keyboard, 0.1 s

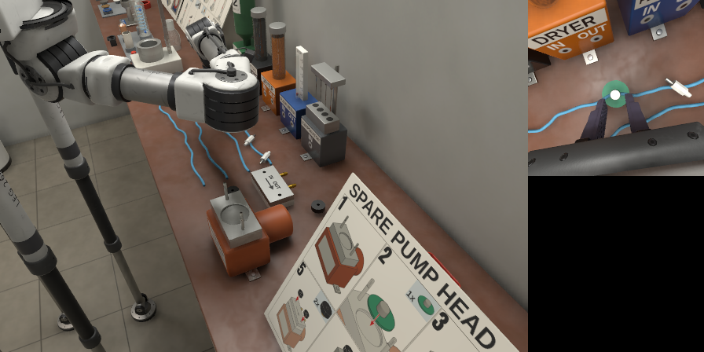R -104 617 994, 28 96 9, 30 0 -95, 29. Base. Camera 662, -4 66 75, 100 5 0

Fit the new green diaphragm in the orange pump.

> d3 f6 w1
